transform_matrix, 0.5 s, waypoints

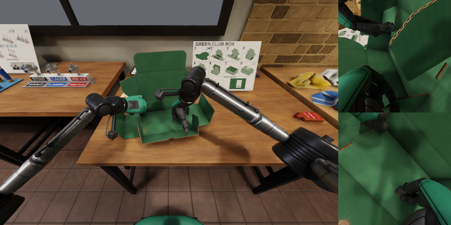R 492 -50 61, -35 -14 -92, 87 33 -38, 96, tips 15 -8 124, 21 106 124, 4 102 126, -13 103 122, -28 100 105. L 582 137 56, 64 13 -76, -21 98 0, 0, tips 18 -38 105, 19 -52 107, 7 -45 63, -10 -42 56, -22 -42 51. Base. Head 0 32. Camera 181 -1 440, 71 0 -70, 0 -100 0
right matrix: -0.354 0.865 -0.355 0.492 0.935 0.327 -0.137 -0.050 -0.002 -0.380 -0.925 0.061; gripper: 0.096; thumb: 0.015 -0.008 0.124; index: 0.021 0.106 0.124; middle: 0.004 0.102 0.126; ring: -0.013 0.103 0.122; little: -0.028 0.100 0.105
left matrix: -0.741 -0.210 0.638 0.582 -0.161 0.978 0.134 0.137 -0.652 -0.003 -0.758 0.056; gripper: 0.000; thumb: 0.018 -0.038 0.105; index: 0.019 -0.052 0.107; middle: 0.007 -0.045 0.063; ring: -0.010 -0.042 0.056; little: -0.022 -0.042 0.051
base: 0.000 0.000 0.000
head: -0.001 0.564

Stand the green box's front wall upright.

right matrix: -0.354 0.925 -0.137 0.476 0.935 0.350 -0.052 -0.055 0.000 -0.146 -0.989 0.056; thumb: 0.015 -0.009 0.125; index: 0.021 0.103 0.125; middle: 0.004 0.103 0.126; little: -0.028 0.101 0.104
left matrix: -0.746 -0.213 0.631 0.583 -0.161 0.977 0.140 0.139 -0.646 0.003 -0.763 0.048; thumb: 0.020 -0.054 0.095; index: 0.023 -0.035 0.096; ring: -0.010 -0.042 0.057; little: -0.021 -0.042 0.050
